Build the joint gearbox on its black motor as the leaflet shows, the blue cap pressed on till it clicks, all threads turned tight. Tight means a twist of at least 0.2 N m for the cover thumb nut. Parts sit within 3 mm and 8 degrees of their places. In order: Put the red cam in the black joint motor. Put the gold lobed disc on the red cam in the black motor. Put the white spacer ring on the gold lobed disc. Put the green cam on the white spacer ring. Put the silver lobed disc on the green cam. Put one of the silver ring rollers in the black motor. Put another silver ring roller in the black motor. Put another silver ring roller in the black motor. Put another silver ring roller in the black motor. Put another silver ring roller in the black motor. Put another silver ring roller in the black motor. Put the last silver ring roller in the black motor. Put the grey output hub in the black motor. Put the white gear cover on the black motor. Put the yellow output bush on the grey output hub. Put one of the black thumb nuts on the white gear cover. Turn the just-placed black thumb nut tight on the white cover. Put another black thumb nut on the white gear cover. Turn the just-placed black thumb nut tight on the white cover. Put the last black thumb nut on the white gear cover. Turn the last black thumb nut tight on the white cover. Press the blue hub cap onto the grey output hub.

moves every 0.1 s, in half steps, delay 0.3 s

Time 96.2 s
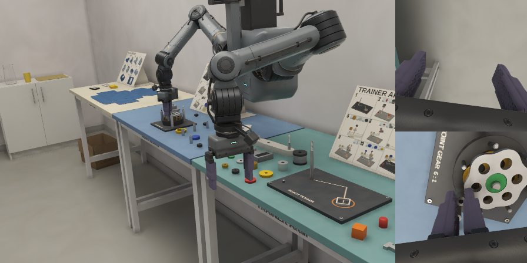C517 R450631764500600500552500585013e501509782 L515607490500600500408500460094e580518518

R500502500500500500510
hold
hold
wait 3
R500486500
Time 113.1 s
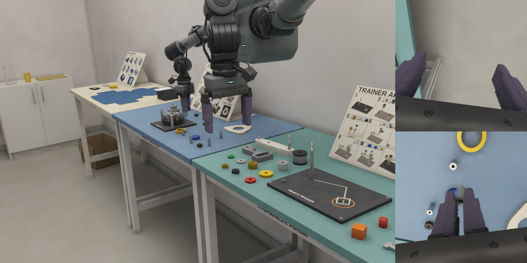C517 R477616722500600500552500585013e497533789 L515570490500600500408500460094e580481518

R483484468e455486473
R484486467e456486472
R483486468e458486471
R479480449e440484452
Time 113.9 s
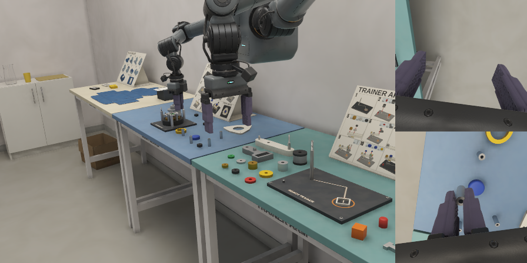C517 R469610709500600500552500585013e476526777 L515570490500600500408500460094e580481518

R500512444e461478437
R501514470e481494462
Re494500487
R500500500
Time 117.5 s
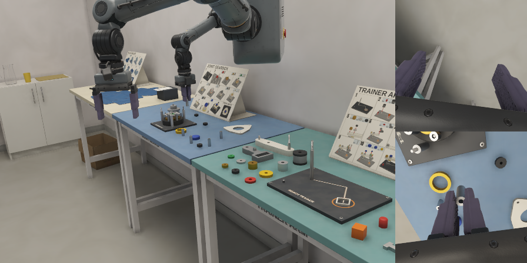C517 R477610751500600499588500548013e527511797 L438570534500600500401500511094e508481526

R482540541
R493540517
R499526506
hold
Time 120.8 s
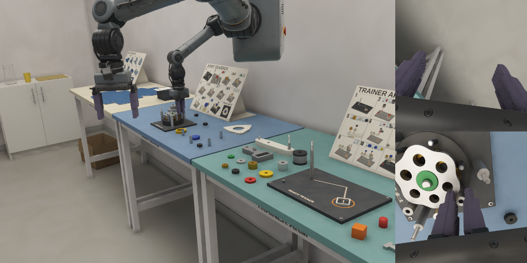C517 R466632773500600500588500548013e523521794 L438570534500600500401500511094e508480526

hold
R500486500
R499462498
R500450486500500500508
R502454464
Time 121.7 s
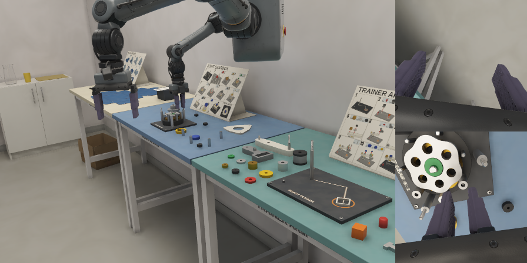C517 R467622769500600500588500548026e525517796 L438570534500600500401500511094e508480526

R509514401
R508520402
R507528408
R506534418500500500500
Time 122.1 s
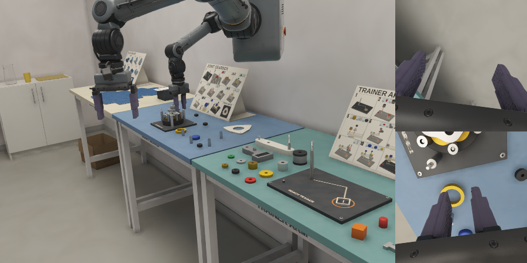C517 R468621752500600500588500548030e517517791 L438570534500600500401500511094e508480526

R506538435
R503540459
R502530482
R501512494
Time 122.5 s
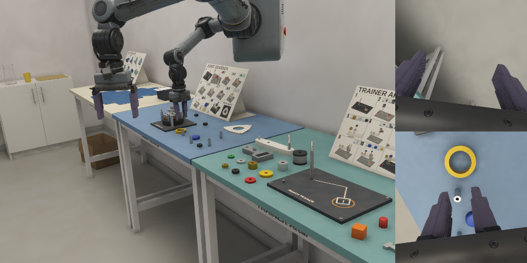C517 R470627728500600500588500548030e507523782 L438570534500600500401500511094e508480526

R502502499
R500500500
hold
R500508500e497500495
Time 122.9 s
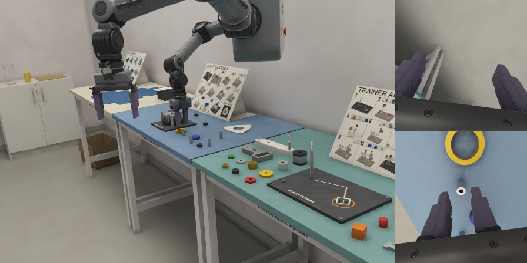C517 R470633723500600500588500548030e504528777 L438570534500600500401500511094e508480526

R500522500e495506493
R500532500
R501532502
R501524502
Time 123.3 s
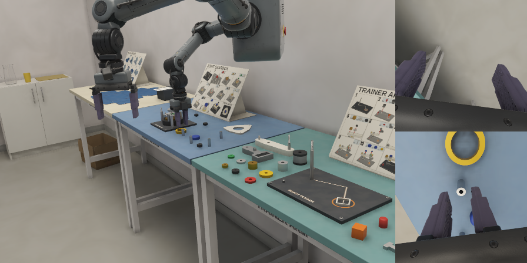C517 R470634723500600500588500548030e503528777 L438570534500600500401500511094e508480526

R500512500
hold
hold
R500498500500500500470
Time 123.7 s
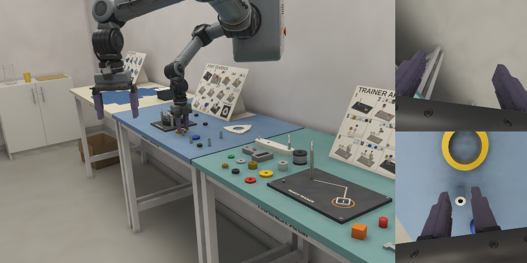C517 R471640723500600500588500548030e503531776 L438570534500600500401500511094e508480526

hold
R500500500
hold
hold
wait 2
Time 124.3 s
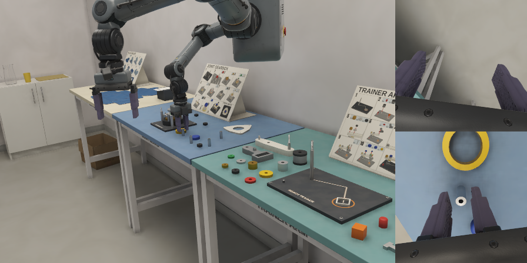C517 R470640723500600500588500548026e503532776 L438570534500600500401500511094e508480526

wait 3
R500474500
R498444504
R485430525
R475428544
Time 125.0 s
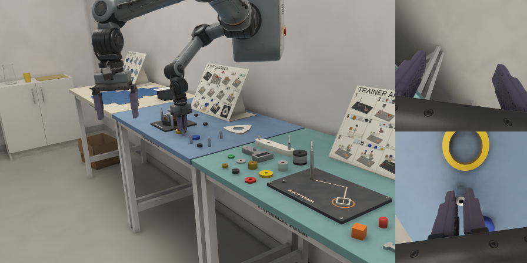C517 R470640723500600500588500548013e503532776 L438570534500600500401500511094e508480526

R466434560
R460444572e520454525
R455454580
R453462584
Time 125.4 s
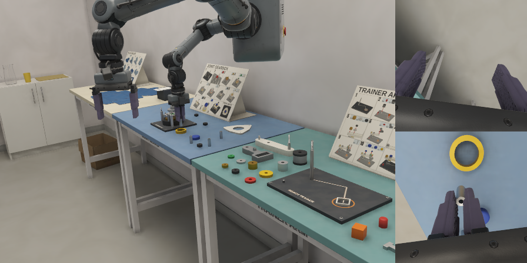C517 R468626728500600500588500548013e506523781 L438570534500600500401500511094e508480526

R452472585
R451480587
R451490587
R452502585
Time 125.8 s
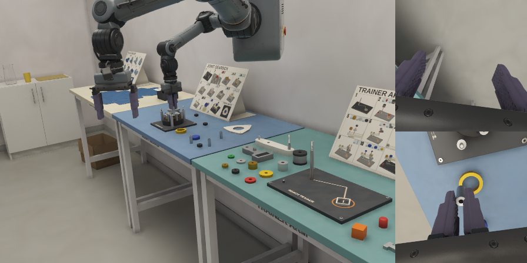C517 R458616745500600500588500548013e510515786 L438570534500600500401500511094e508480526

R460518572
R469532553
R482540530
R494538512
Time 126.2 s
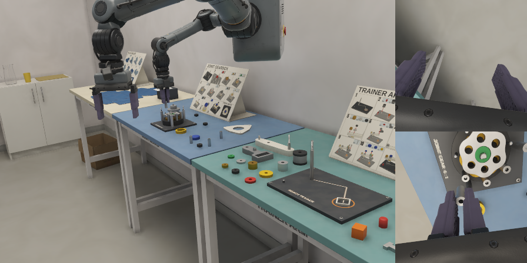C517 R449613762500600500588500548013e510514786 L438570534500600500401500511094e508480526

R498524504
hold
hold
hold
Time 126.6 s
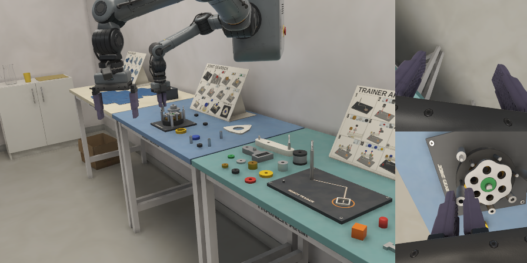C517 R443620772500600500588500548013e507518783 L438570534500600500401500511094e508480526

R501504497
R501508494
R502508492
R503508493
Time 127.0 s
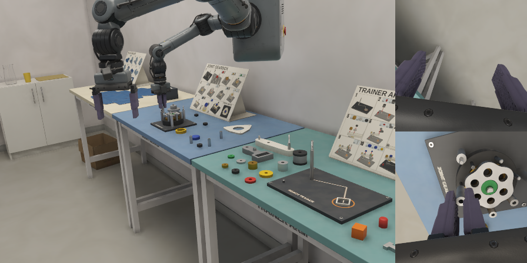C517 R443622772500600500588500548013e507519783 L438570534500600500401500511094e508480526

R501510497
R500510500
R500508500
hold
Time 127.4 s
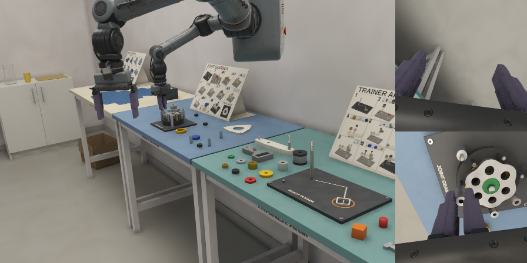C517 R443624771500600500588500548013e507520783 L438570534500600500401500511094e508480526

hold
hold
R500508500
R500516500
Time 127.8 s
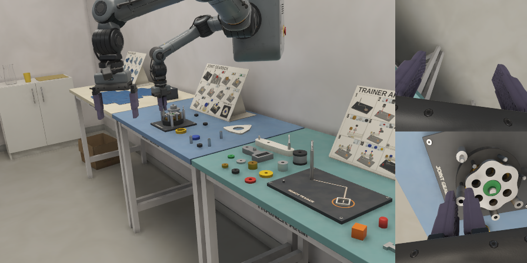C517 R443625771500600500588500548013e507520782 L438570534500600500401500511094e508480526

R500518500
R500516500
R500516500
R500514500
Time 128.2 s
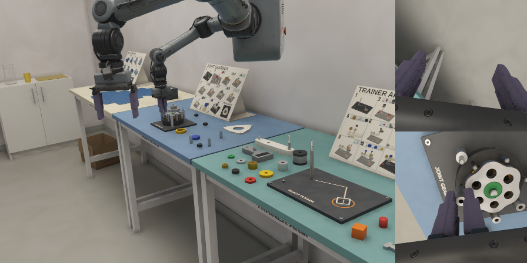C517 R443628771500600500588500548013e506521782 L438570534500600500401500511094e508480526

R500510500
R500506500
hold
hold
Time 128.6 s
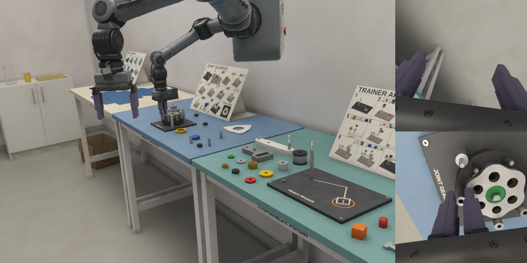C517 R443631771500600500588500548013e506524781 L438570534500600500401500511094e508480526

R500502500500500500510
hold
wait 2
R500494500
R499472498
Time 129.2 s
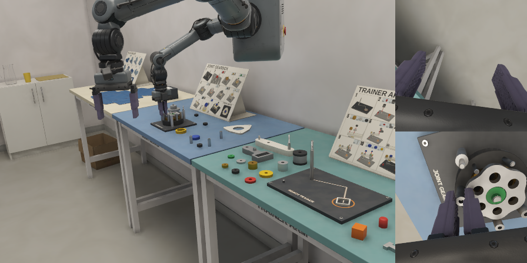C517 R443632771500600500588500548018e506524780 L438570534500600500401500511094e508480526

R501452494500500500507
R513446476
R525452451
R536466429
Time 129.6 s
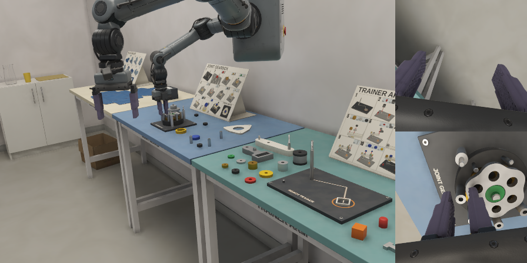C517 R443631771500600500588500548023e506523781 L438570534500600500401500511094e508480526

R540480414
R545492408
R546498405e493504493
R545504408e486506487
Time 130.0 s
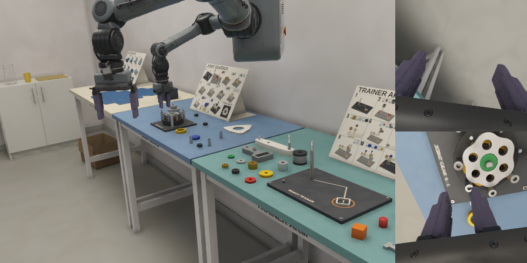C517 R448619761500600500588500548030e509518785 L438570534500600500401500511094e508480526

R544508409e479510480
R545512408e476514475
R545512408
R545516408
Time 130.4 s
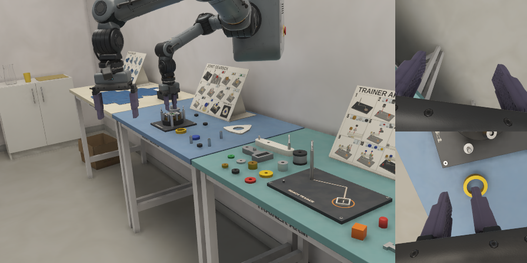C517 R458618740500600500588500548030e508518784 L438570534500600500401500511094e508480526

R545520408
R544524409
R542526410
R539530419
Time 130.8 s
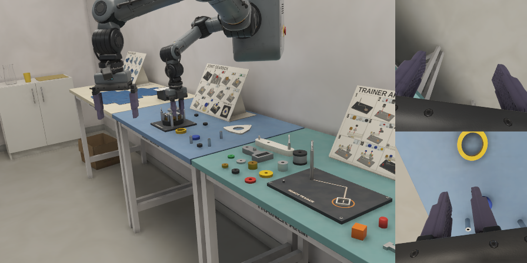C517 R468621720500600500588500548030e502523777 L438570534500600500401500511094e508480526

R534532430
R525534448e482526457
R516532467e489520471
R508520487
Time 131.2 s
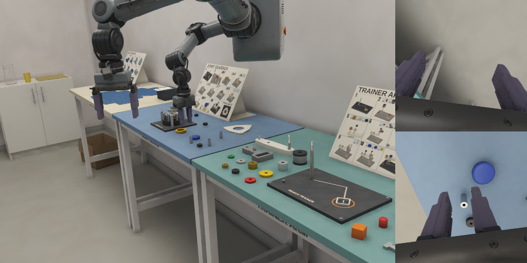C517 R476626702500600500588500548030e495530765 L438570534500600500401500511094e508480526

R503506498
hold
hold
R497516499
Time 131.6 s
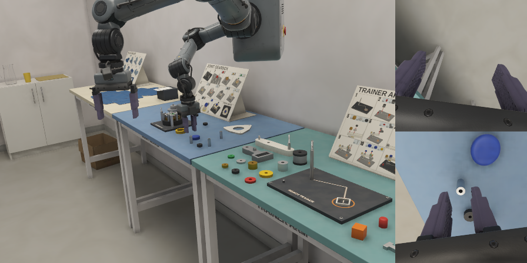C517 R481633692500600500588500548030e492535758 L438570534500600500401500511094e508480526

R497530499
R502534499
R502530499
R500516500
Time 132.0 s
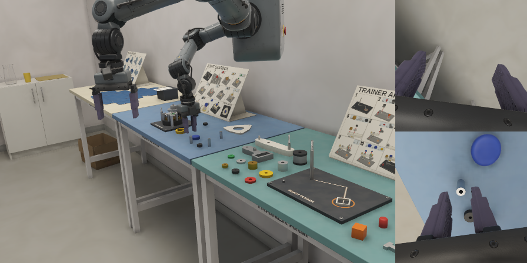C517 R481634692500600500588500548030e492536758 L438570534500600500401500511094e508480526

R500504500
hold
R500500500500500500470
hold
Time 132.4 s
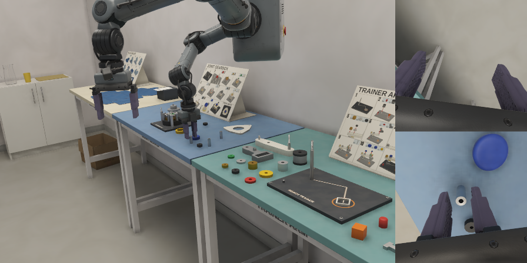C517 R481640692500600500588500548030e493539757 L438570534500600500401500511094e508480526

hold
hold
hold
hold
hold
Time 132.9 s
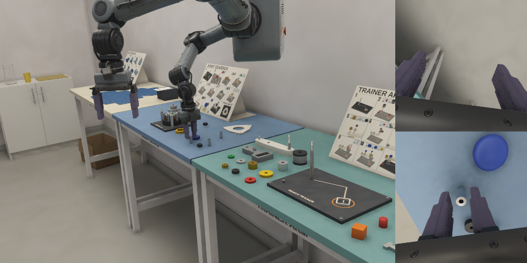C517 R481641692500600500588500548020e493539757 L438570534500600500401500511094e508480526

hold
R498474501
R498450508
R490448534
R482454561
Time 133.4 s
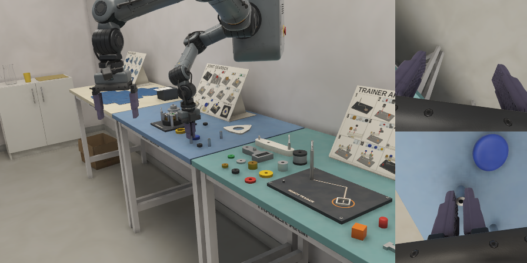C517 R481640692500600500588500548013e493539757 L438570534500600500401500511094e508480526

R475460583500500500500
R473466594
R472472597
R472476597
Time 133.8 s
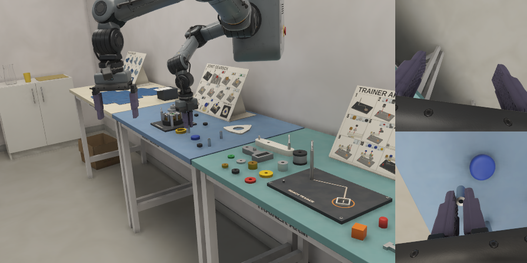C517 R478629701500600500588500548013e495532765 L438570534500600500401500511094e508480526

R471478598
R469480599
R469482599
R469484599
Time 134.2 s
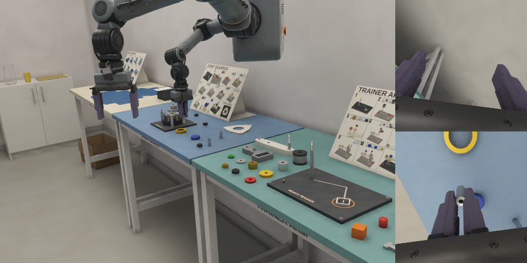C517 R472622723500600500588500548013e505525780 L438570534500600500401500511094e508480526

R471486598
R472488600
R470490601
R470492601e516484513
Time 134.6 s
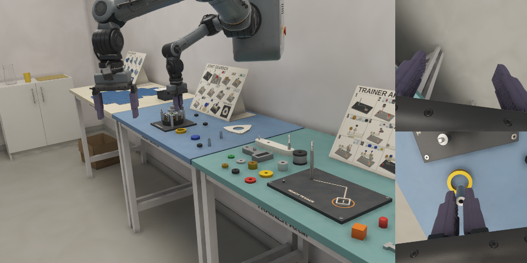C517 R465619746500600500588500548013e515520789 L438570534500600500401500511094e508480526

R469496599e510488508
R471498598e502496503
R474506586e493498497
R480514570
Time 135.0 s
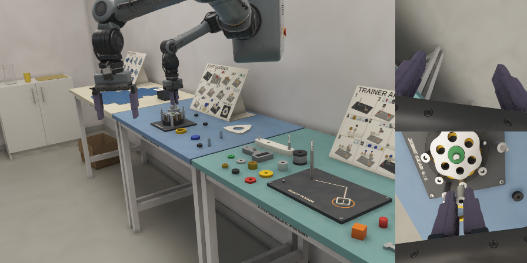C517 R459617768500600500588500548013e520517793 L438570534500600500401500511094e508481526

R486524546
R494530526
R497520509
hold
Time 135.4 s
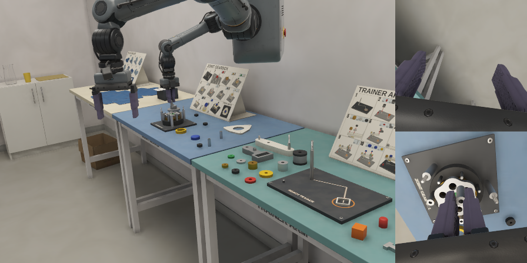C517 R454619786500600500588500548013e520517793 L438570534500600500401500511094e508481526

hold
hold
hold
R501504497
R502508496
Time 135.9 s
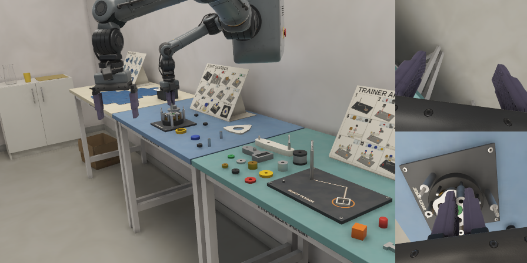C517 R453622788500600500588500548013e518519792 L438570534500600500401500511094e508481526

R501510494
R501508494
R501508497
R500510500
R500508500
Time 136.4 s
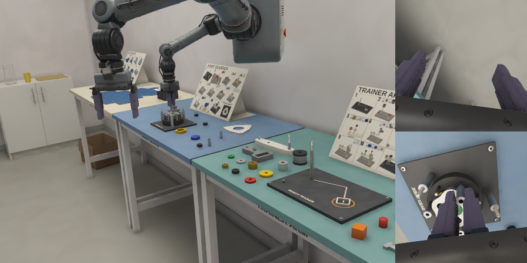C517 R453624787500600500588500548013e518520791 L438570534500600500401500511094e508481526

hold
hold
R500508500
R500516500
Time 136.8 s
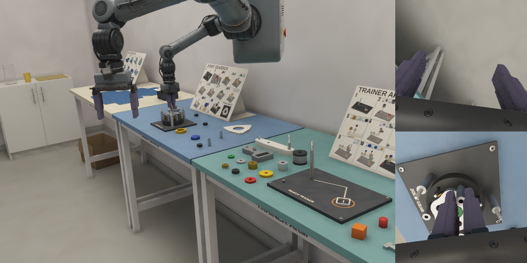C517 R453625787500600500588500548013e518521791 L438570534500600500401500511094e508481526

R500520500
R500522500
R501528497
R504532495
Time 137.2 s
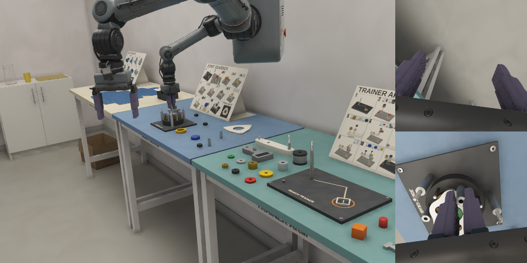C517 R453627787500600500588500548013e518521791 L438570534500600500401500511094e508481526

R504532495
R504530495
hold
hold
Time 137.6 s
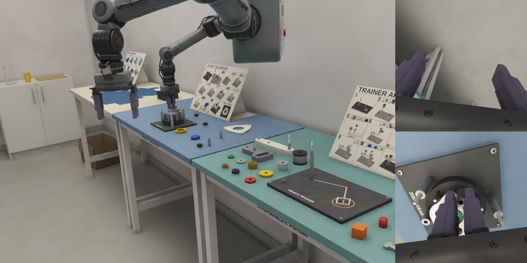C517 R453628787500600500588500548013e517522790 L438570534500600500401500511094e508481526

hold
R502512496
R500502500500500500510
R500500500
hold
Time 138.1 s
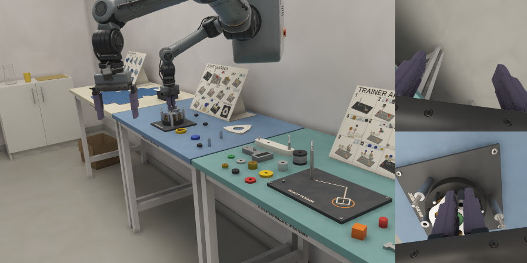C517 R453629788500600500588500548013e517523790 L438570534500600500401500511094e508481526

hold
hold
hold
hold
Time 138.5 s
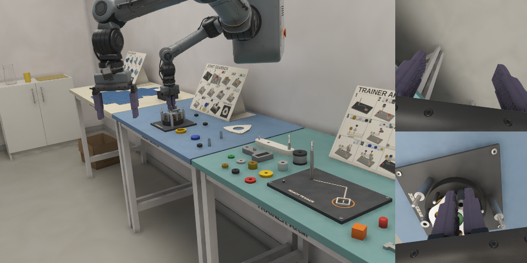C517 R453629788500600500588500548013e517523790 L438570534500600500401500511094e509481526

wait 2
R501494497
R504490495500500500477
hold
R502498499
hold
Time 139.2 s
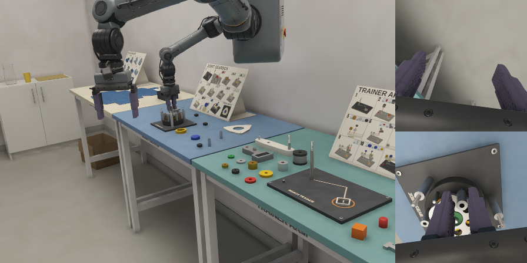C517 R453628787500600500588500548023e517522790 L438570534500600500401500511094e508481526

hold
hold
hold
hold
